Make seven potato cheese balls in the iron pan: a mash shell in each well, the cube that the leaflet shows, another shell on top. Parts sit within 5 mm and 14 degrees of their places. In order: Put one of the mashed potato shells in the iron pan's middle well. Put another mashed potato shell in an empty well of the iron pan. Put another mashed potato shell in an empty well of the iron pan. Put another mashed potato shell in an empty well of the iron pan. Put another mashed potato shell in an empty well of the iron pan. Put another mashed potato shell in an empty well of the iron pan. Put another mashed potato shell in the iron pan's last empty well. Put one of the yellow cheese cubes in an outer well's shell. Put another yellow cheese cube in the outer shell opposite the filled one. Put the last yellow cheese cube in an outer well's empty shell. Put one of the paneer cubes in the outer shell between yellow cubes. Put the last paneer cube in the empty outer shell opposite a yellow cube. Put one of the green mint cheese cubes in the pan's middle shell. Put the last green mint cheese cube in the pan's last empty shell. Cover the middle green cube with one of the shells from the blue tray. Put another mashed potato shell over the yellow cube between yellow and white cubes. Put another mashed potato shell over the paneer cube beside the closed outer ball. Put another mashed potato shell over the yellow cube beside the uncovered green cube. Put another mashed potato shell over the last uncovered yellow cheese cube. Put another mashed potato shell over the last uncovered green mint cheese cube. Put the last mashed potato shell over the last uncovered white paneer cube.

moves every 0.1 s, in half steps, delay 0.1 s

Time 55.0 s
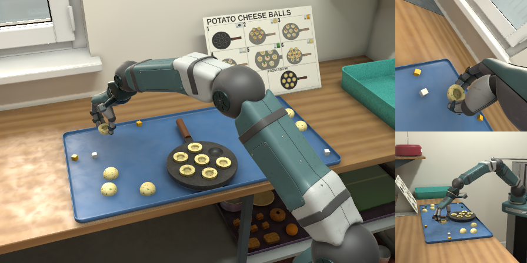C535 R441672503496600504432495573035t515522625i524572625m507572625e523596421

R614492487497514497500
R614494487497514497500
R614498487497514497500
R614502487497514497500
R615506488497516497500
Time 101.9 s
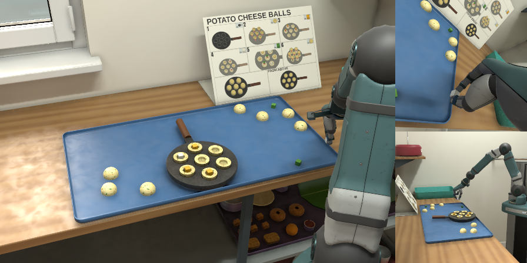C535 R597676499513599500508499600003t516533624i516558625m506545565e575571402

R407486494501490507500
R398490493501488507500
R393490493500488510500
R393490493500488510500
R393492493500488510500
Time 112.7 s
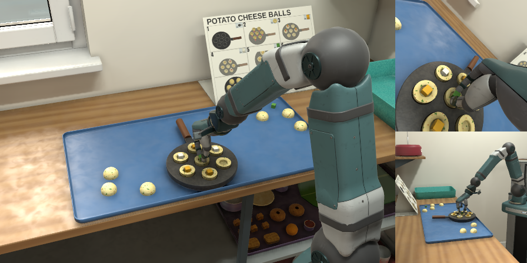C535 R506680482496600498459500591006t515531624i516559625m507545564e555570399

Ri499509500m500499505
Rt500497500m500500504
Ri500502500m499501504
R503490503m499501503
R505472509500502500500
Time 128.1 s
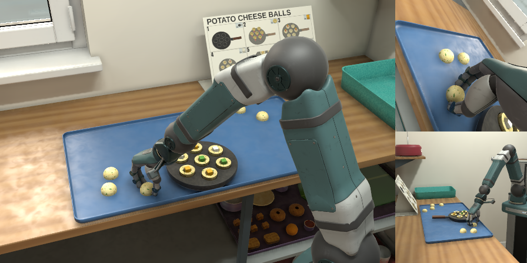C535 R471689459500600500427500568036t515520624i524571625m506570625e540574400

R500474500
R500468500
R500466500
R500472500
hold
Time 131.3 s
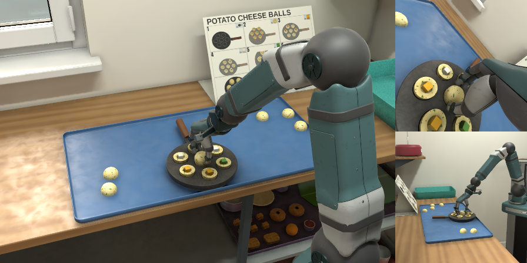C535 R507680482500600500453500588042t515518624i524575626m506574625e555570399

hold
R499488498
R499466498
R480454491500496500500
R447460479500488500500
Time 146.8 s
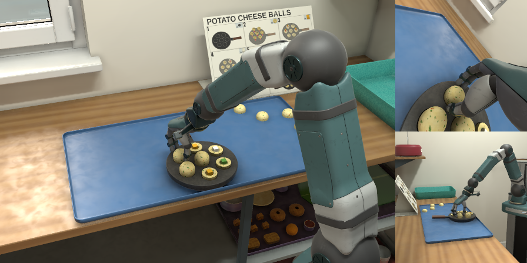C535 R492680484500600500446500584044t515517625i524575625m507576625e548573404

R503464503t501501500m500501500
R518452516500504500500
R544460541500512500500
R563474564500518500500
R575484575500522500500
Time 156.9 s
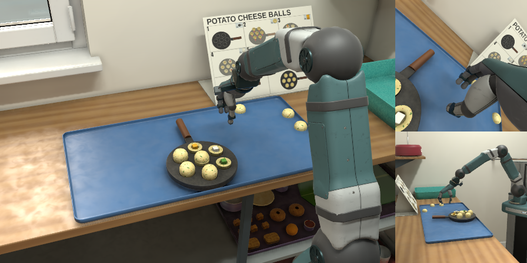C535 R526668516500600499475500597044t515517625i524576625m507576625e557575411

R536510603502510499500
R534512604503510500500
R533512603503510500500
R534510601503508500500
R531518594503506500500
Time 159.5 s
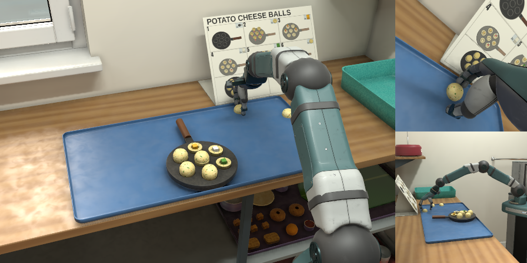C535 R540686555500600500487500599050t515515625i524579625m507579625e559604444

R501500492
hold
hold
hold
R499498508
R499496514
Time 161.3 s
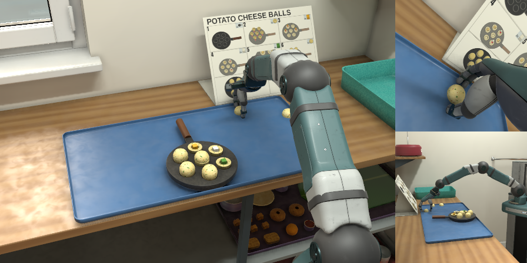C535 R540689556500600500487500599050t515515624i524579625m507579625e558606446

hold
Rt501507499i499500500m499500500
Rt501511498i499500499m499500499
hold
R501504502i500498500
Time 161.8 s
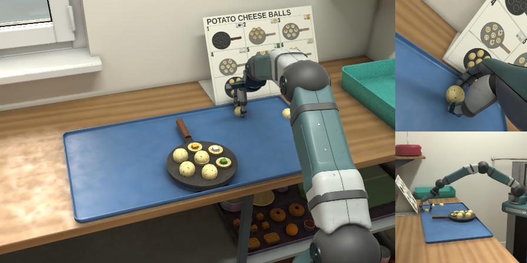C535 R540689556500600500487500599037t515519624i523571625m506571625e558606446

R501498502i500498500
R501490502m500498500
R501478502i500497499
R500470500
R500468500t500506499
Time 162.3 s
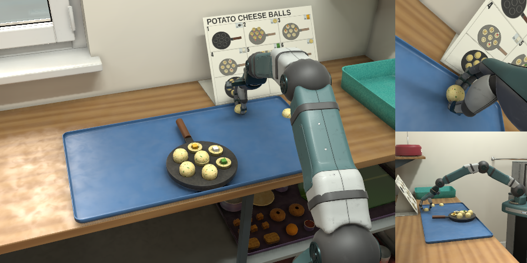C535 R540686556500600500487500599035t515522624i524571625m506571625e558605445

R500468500
R500478500
hold
hold
hold
R499476498
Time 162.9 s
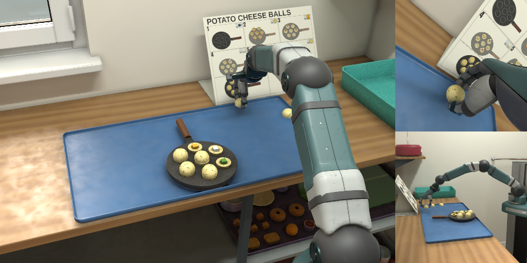C535 R540681556500600500487500599035t515522624i524571625m506571625e559603444

R495454494
R482448468500496500500
R464458441500494500500
R449470420500490500500
R440482409500488500500
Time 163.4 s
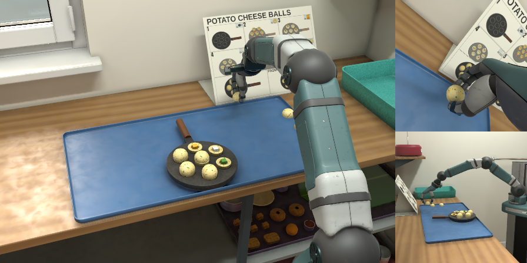C535 R536672550500600500484500599035t515522624i524571625m506571625e558595438

R441488406497486500500
R439490405497486500500
R437496404498486501500
R437502404498484501500
R437508404497484500500
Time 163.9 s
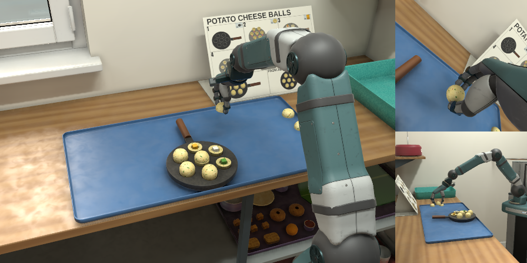C535 R521669525500600501473499596035t515522624i524571625m506571625e555581421

R437510404497482500500
R437512404500482500500
R440514412500484500500
R455528433497488500500
R470540460497492500500
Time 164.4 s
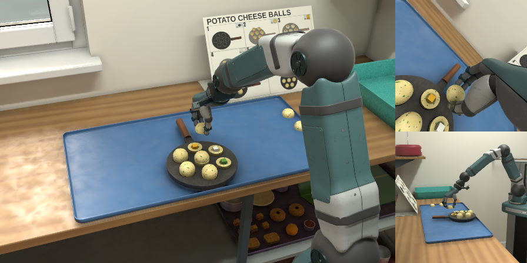C535 R506671501500600501458499591035t515522624i524571625m506571625e553574407

R485538481
R492526494t501506500i499496500m500496499
R496516498
R497510500
hold
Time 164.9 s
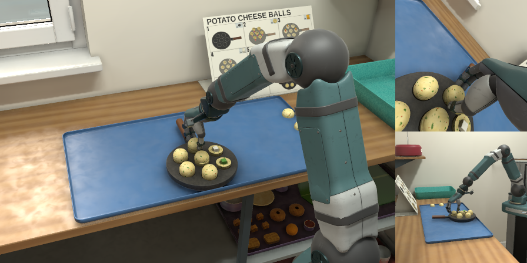C535 R502679496500600500455500589035t515521625i524571625m506571625e550575408

R502502499
hold
R500500500
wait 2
Rt500503499i500499499m500499499
Rt499500500i500499500m500499500
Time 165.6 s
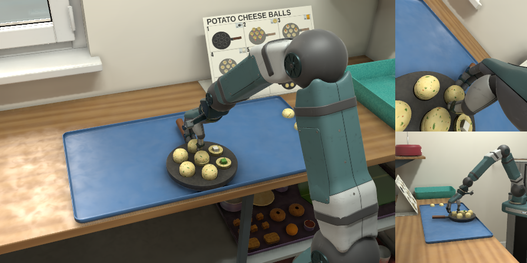C535 R502680496500600500455500589035t515521625i524571625m506571625e550575408

Rt500498500i500502500m500502500
Rt500496500i500504500m500504500
Rt500496500i500505500m500505500
Rm500503500
Rt501498500
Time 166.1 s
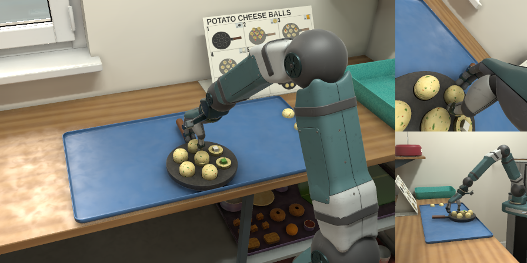C535 R502680496500600500455500589044t514517625i524575625m506575625e550575408

hold
R501488502
R504464502
R523454509500506500500t500501499
R556460524500512500500m500501500
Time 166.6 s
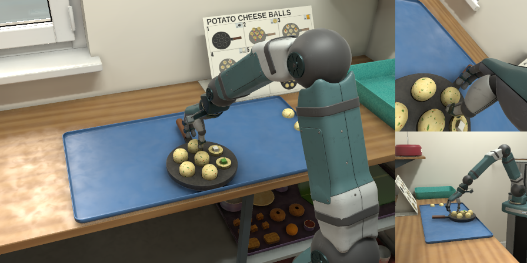C535 R503675496500600500455500589045t515516625i524576625m506576625e551574407

R584472539500518500500t500501500
R598480546500522500500
R605486548500524500500
R608490549500524500500
R609492547500522500500
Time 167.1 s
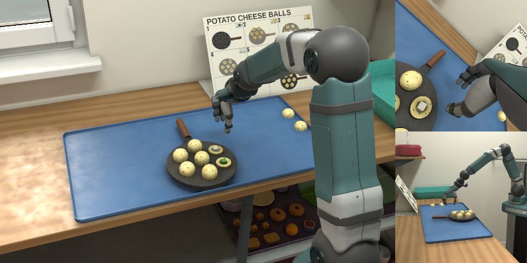C535 R525669506500600500473500596045t515517625i524576625m506577625e558572406

R609492547502522499500
R609498547502522499500
R610502549500522500500
R612506548500522500500
R611510546502520499500
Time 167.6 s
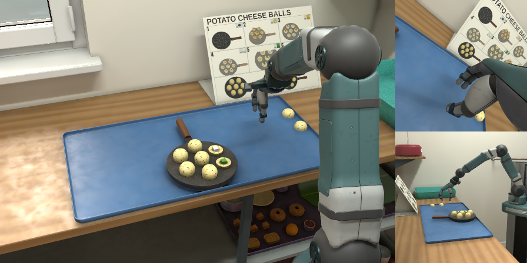C535 R552668519499600500493500600045t515517625i524576625m506577625e564574411

R609512547502520499500
R609512547500520500500
R604518544500518500500
R594530539502514499500
R570542528502510499500
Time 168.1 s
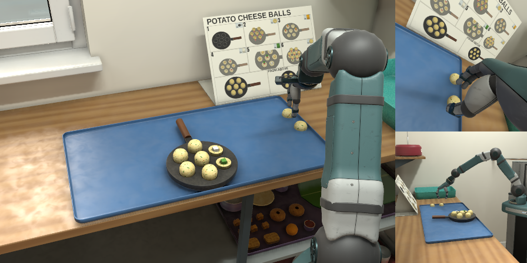C535 R579672530499600500511500599045t515517625i524576625m506577625e572580421

R536552515
R511544504
R503522500
R503506497
hold
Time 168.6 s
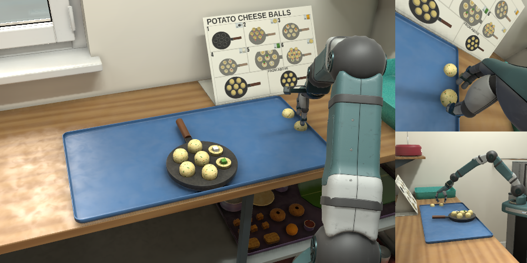C535 R586682533500600500514500599045t515517625i524576625m506577625e575585428

hold
R500510500t500497500i500503500m500503500
R500518500
R500520500
R500516500
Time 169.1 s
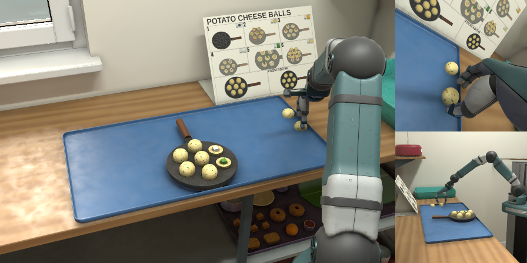C535 R586684533500600500514500599049t515515625i524579625m506579625e575586429

R500510500
R499506498
R499502493
R497500487
R498500481
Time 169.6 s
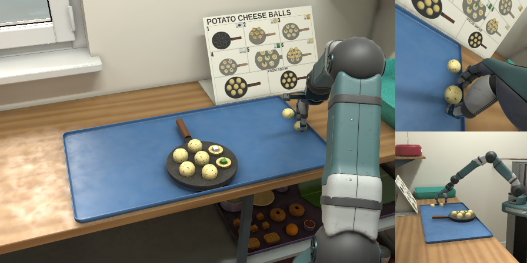C535 R586686532500600500514500599050t515514625i524579625m506579625e575587430

R498500481
R499500483
R497500484
R496500483
R498500481
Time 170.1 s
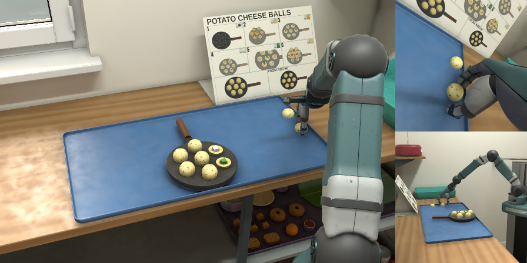C535 R585686528500600500514500599050t515514625i524579625m506580625e575584427

R499500483
R499500486
R500500490
R499500496
hold
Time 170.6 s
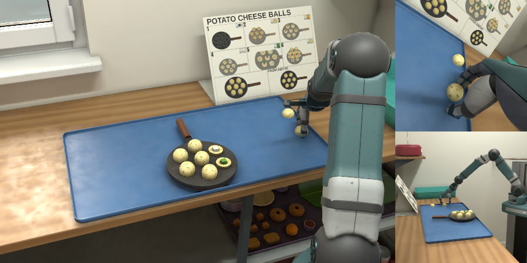C535 R585686524500600500514500599050t515514625i524579625m506580625e575582424

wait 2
R502498506
R503496513
R503498513
R502502509
R501508504
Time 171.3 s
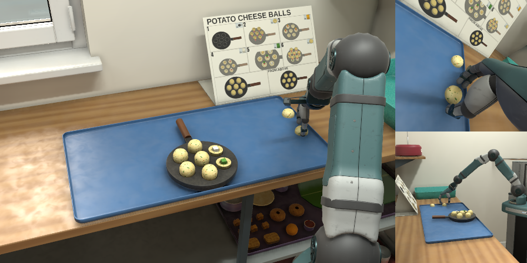C535 R585686526500600500514500599050t515514625i524579625m506580625e575583425

R501516502
R500518500
R500516500
R500510500
hold
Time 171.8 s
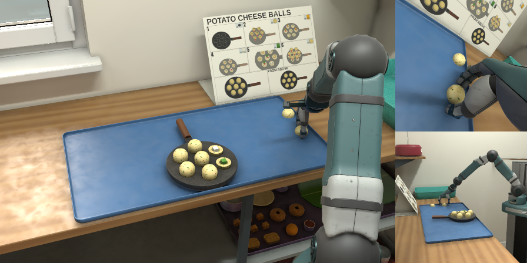C535 R585689527500600500514500599050t515514625i524579625m506580625e575584427

hold
R499506498500500500500t500513500i500488500m500489500
hold
Rt500506500i500496500m500496500
R501506502t501509499i500500499m500500499
Rt501512498i500499499m500498499
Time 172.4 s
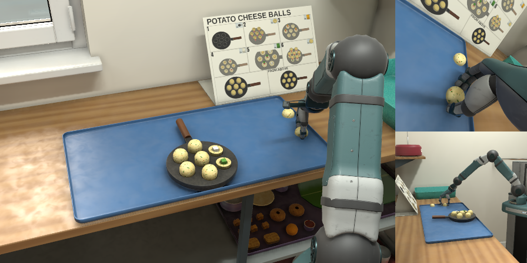C535 R585689526500600500514500599038t514517625i524570625m506570625e575584427

hold
Rm500498500
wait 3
R501502502
R501494502i499498500
R501484502
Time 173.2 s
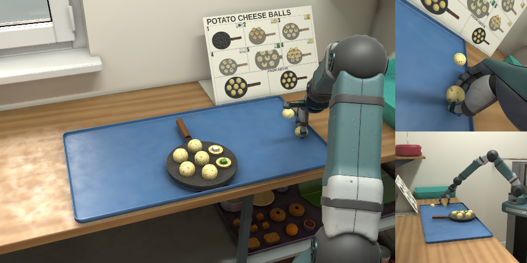C535 R585689526500600500514500599035t515520625i524570625m506570625e575584427

R500474500
R500468500
R500468500
R500474500
R500486500
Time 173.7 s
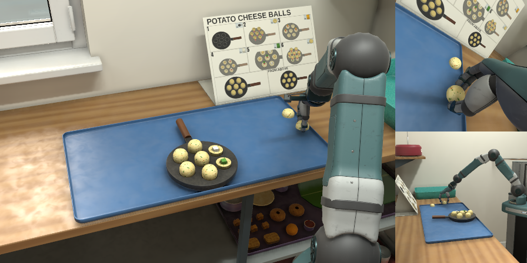C535 R585683527500600500514500599035t515522624i523571625m506571625e575582424

hold
hold
R500478500
R495456497t500506499i500496499m500496499
R472450479500496500500
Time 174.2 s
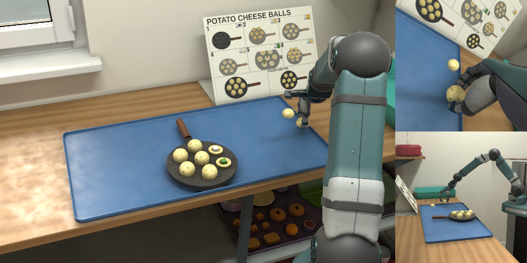C535 R585680527500600500514500599035t515522624i523571625m506571625e575581423

R447458461500492500500
R427470446500486500500
R418482438500484500500
R412490435498484501500
R410490435498482501500
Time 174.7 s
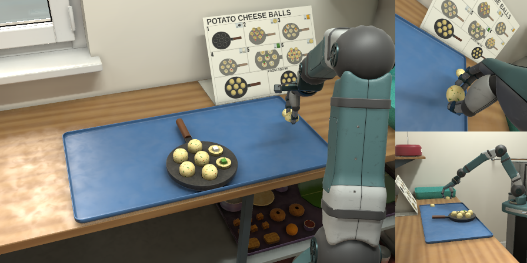C535 R572670516500600501505499600035t515521624i524571625m506571625e570574410

R410492435498480501500
R408496436498480501500
R407502434498480501500
R407508434498478501500
R407510434498476501500
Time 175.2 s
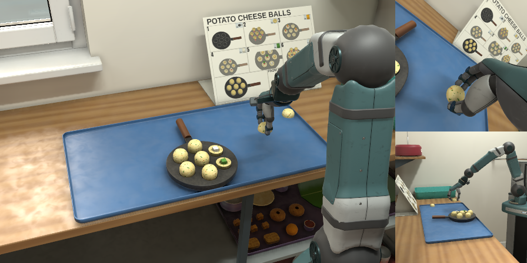C535 R549669499500600501488499599035t515521624i524571625m506571625e565569397

R407512434498476501500
R407512434498476501500
R411514436498476501500
R432526452498482501500
R459540472498490501500
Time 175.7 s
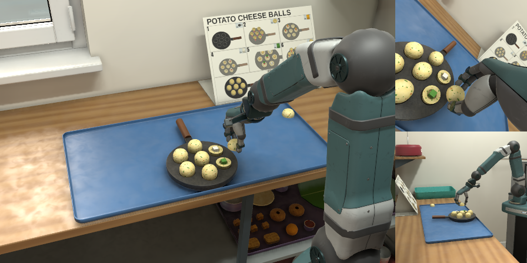C535 R527672482500600500467500594035t515521624i524571625m506571625e563567389

R477538488
R488526495
R496516498
R498512501
hold
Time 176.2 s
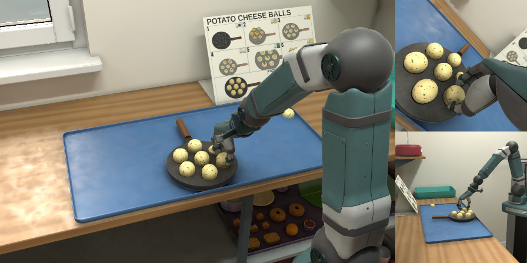C535 R521679479500600500463500593035t515521624i524571625m506571625e560568392

hold
hold
Rt500503500i500498500m500498500
Rt499500500i500499500m500499500
Rt500498500i500502500m500502500
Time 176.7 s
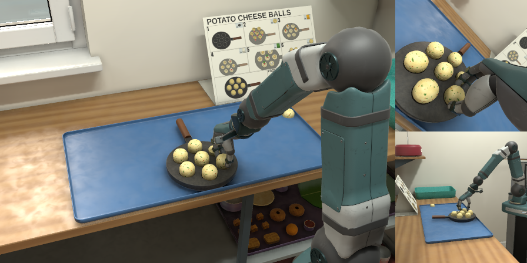C535 R521680479500600500463500593035t515521625i524571625m506571625e560568393

Rt500496500i500505500m500505500
Ri500504500m500504500
Rm500503500
Ri500501500
Rt501500500
R500488500i500501500
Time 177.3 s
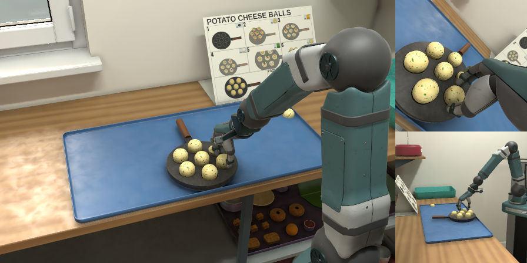C535 R521680479500600500463500593044t515517625i524575625m506576625e560568393

R500468500
R511456514500504500500
R532460539500510500500
R549470563500516500500
R561482577500518500500
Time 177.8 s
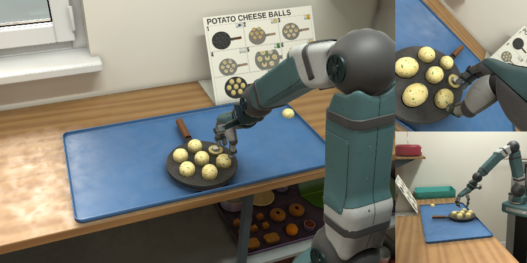C535 R524673482500600500466500594044t515517625i524576625m506576625e562567390

R566488580500518500500
R569490583502518499500
R569490583502518499500
R570492582500518500500
R572494584502516499500
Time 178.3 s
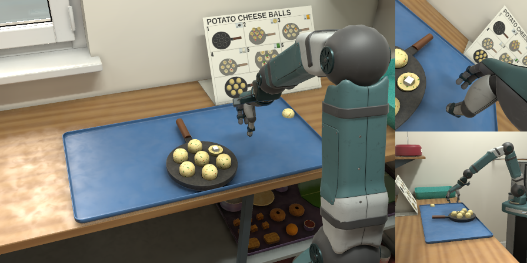C535 R540669503500600500482500598044t515517625i524576625m506576625e563570401

R570498585502516499500
R569502583502514499500
R570506582502514499500
R570508582502514499500
R569510583502512499500
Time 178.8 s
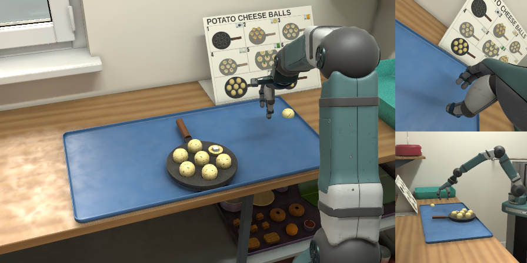C535 R557668525500600499496501600044t515517625i524576625m506576625e566577417

R567512582502512499500
R567512582503512500500
R562520576503510500500
R553534565502508499500
R538544546
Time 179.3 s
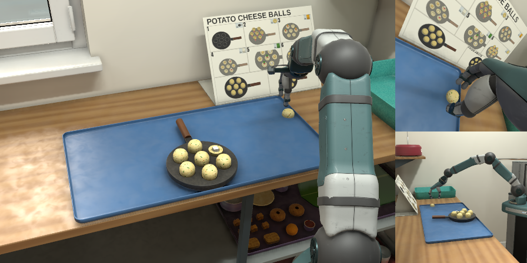C535 R574672546500600499507501600044t515517625i524576625m506576625e571590434

R518550522
R507540505
R502520499
R500504500
hold
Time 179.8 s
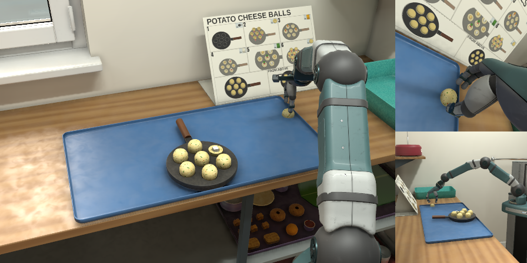C535 R580682552500600500509500600044t515517625i524576625m506576625e574598441

R500500500
R500506500t500497500i500503500m500503500
R500514500
R500520500
R500520500
R500514500
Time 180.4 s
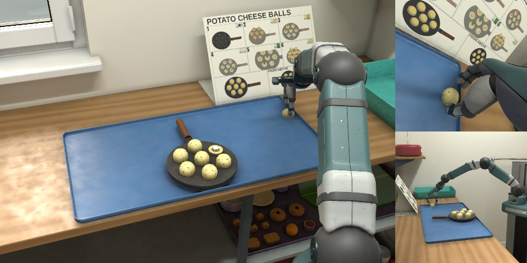C535 R580684552500600500509500600050t515514625i524579625m506579625e574599441

R500508500
R499504496
R500500487
R499500480
R498500478
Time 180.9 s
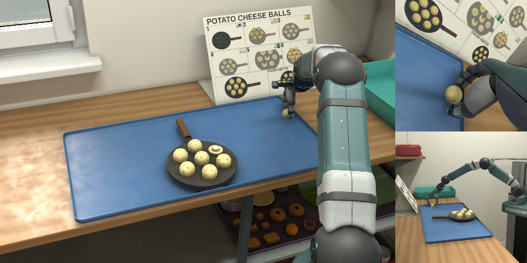C535 R580686551500600500508500600050t515514625i524579625m506579625e574599441

R496500480
R498500481
R499500480
R499498480
R499500483
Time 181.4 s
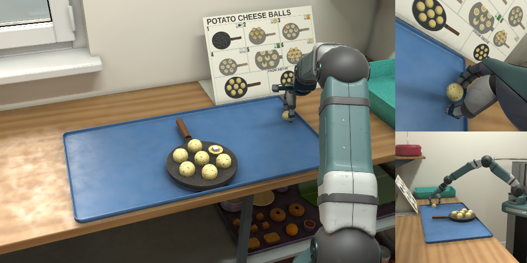C535 R579686546500600500508500600050t515514625i524579625m506579625e573594438

hold
hold
hold
R501498507
R500496513
